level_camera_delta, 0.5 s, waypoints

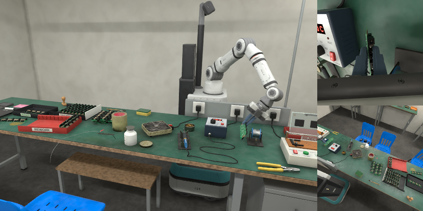R 504 486 1222, -55 82 16, 78 57 -25, 8. Base. Camera 569, 0 30 95, 100 0 0

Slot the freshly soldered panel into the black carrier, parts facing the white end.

R470387517479500433492 B500500500
